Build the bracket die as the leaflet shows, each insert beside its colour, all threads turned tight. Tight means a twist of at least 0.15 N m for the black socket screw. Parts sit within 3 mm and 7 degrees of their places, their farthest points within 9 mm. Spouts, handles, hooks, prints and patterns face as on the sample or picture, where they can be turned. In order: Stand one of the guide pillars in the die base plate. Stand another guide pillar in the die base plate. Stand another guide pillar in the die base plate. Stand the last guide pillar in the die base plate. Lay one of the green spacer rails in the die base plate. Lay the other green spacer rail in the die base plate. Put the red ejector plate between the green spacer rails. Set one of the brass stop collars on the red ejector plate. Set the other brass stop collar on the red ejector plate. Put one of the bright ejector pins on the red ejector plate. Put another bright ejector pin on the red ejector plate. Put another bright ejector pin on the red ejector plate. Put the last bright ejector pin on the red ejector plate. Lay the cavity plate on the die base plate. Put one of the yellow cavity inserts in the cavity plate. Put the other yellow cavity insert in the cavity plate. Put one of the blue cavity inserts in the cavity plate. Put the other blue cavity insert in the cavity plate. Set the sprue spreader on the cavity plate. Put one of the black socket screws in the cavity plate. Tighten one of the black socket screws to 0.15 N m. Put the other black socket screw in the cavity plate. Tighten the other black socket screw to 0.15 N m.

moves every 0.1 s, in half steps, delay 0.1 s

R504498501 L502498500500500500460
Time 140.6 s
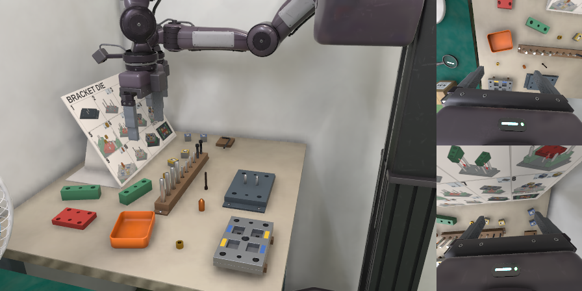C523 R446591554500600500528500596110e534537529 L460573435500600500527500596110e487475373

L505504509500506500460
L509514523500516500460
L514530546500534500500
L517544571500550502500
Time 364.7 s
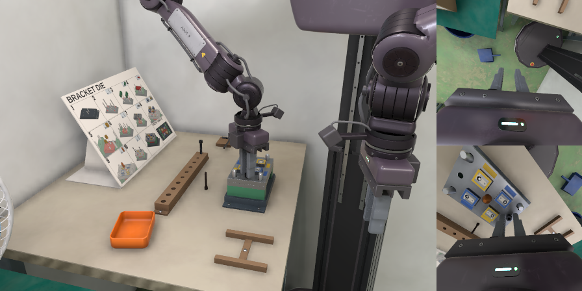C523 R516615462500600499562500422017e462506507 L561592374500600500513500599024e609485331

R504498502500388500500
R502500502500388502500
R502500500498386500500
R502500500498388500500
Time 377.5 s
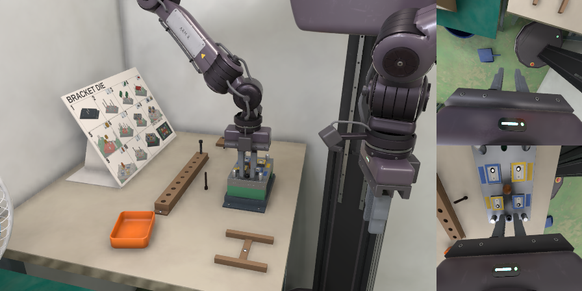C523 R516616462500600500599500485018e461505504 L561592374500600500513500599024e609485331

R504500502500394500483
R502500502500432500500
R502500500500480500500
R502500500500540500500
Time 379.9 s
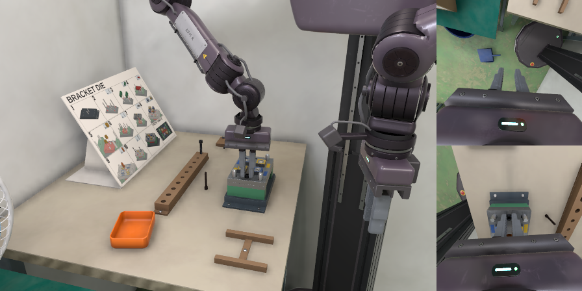C523 R516616462499600500405499531011e468508514 L561592374500600500513500599024e609485331

R504500501500614500500
R502500500502614500500
R502500500502606500510e505506505
R502500500500568500507
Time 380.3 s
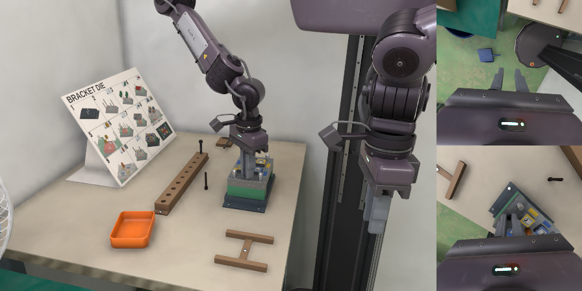C523 R516616462500600501462500593011e470509517 L561592374500600500513500599024e609485331

R502500500500526500500
hold
hold
hold
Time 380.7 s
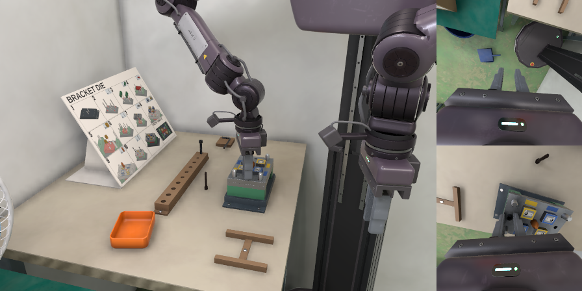C523 R516616462500600501493499600018e471510517 L561592374500600500513500599024e609485331

hold
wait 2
R502498502498452500500
R502496502498404500500
R502498500500388500500
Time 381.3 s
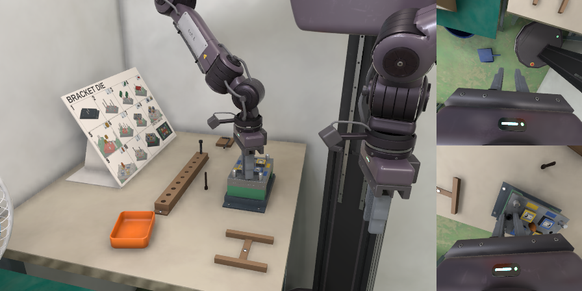C523 R516616462500600500468500595018e470509517 L561592374500600500513500599024e609485331

R502500500500386502500
R502500502500386500500
R502498502500386500500
R502498502498388500500
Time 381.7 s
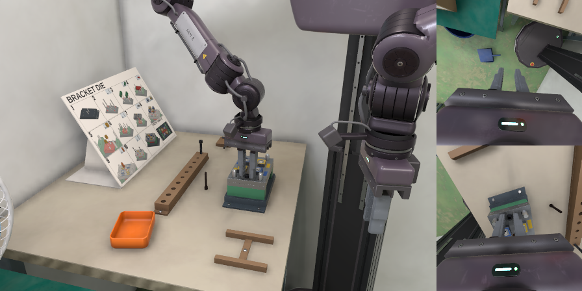C523 R516616462500600501407500537018e468509515 L561592374500600500513500599024e609485331

R502500502498388500500e490496485
R502500500500386500500
R502500500500386502500
R504500501498386500500
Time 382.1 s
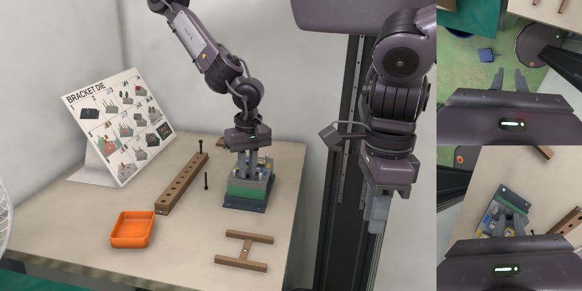C523 R516616462500600500412500453018e466508512 L561592374500600500513500599024e609485331

R504498502498388500500
R502498502500388500500
R502500500500386500500e488498482
R502500500498386500500
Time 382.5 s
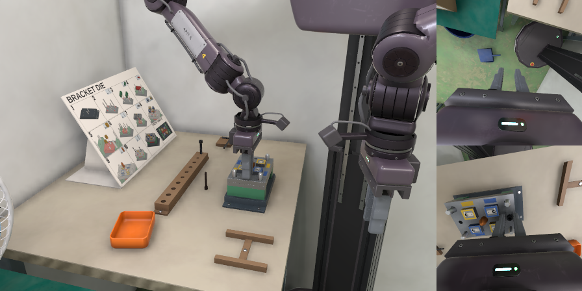C523 R516615462500600500479500402018e465507510 L561592374500600500513500599024e609485331

R502500502498388502500
R502498502498386502500
R502498500500386500500
R502500500500386500500
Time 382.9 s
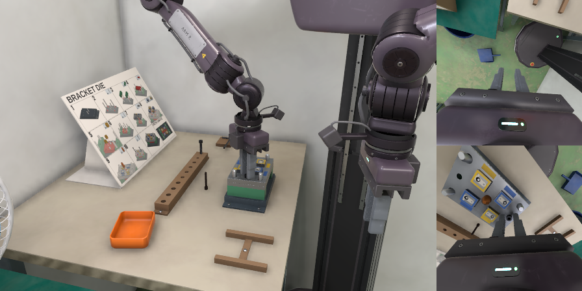C523 R516615462500600499561500421018e463506507 L561592374500600500513500599024e609485331

R502500502500386500500e488496480
R502500502500388500500
R502500500498388500500
R502498500498386500500
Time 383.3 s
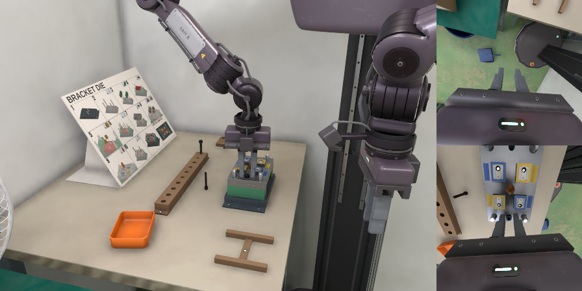C523 R516616462500600500600500495018e461505504 L561592374500600500513500599024e609484331

R502498502500394500483
R502500502500430500500
R502500502500478500500
R504498502500540500500
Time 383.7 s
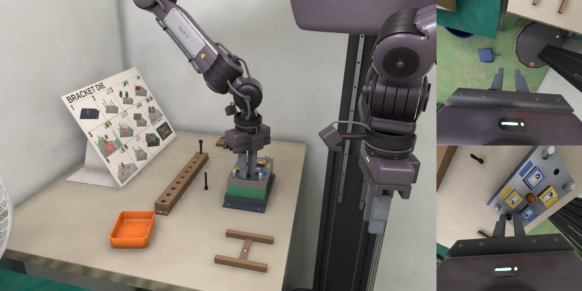C523 R516616462500600500584500555011e459505501 L561592374500600500513500599024e609484331

R504498502500590500500
R504498502500610500500e505502511
R504498502500614500500
R504498502502614500500
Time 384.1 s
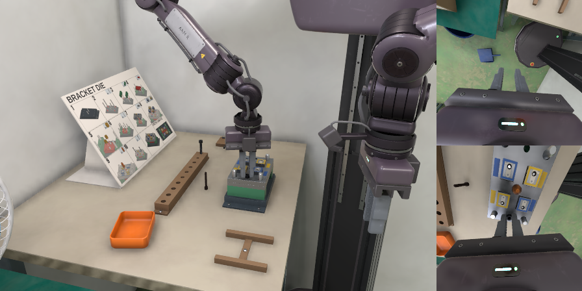C523 R516616462500600499600500492011e460505503 L561592374500600500513500599024e609485331

R504498502502614500500
R504498502500614500500
R504498502500614500500
R504498502500614500500
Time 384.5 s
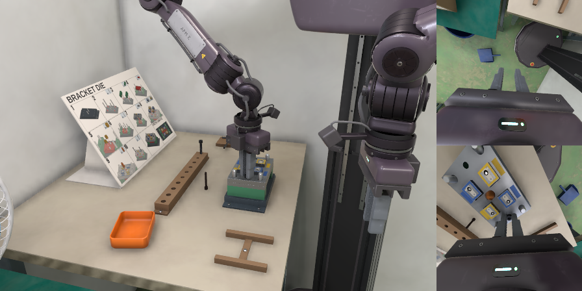C523 R516616462500600500558500419011e462506507 L561592374500600500513500599024e609485331

R504498502500614500500
R504498501500612498500
R504498501500612498500
R504500501502614500500e505508505
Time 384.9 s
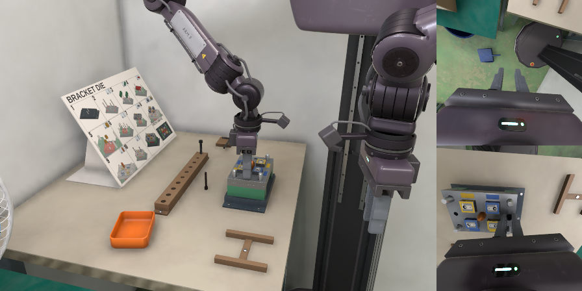C523 R516616462500600500476499403011e464507510 L561592374500600500513500599024e609485331

R504500501502614500500
R504500501500614500500
R504500501500614500500
R504500501500612500500
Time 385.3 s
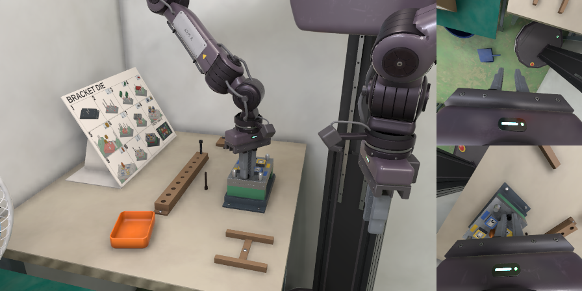C523 R516616462499600500410499456011e466508512 L561592374500600500513500599024e609485331

R504500501500612500500e505504505
R504500501500614500500
R504500501500614500500
R504500501500614500500
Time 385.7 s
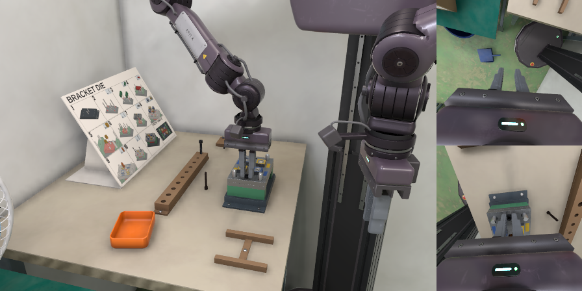C523 R516616462499600500408499540011e468508514 L561592374500600500513500599024e609485331

R504500501500614498500
R504500501500614498500
R504500501500606500510
R504500501500566500507e502502500
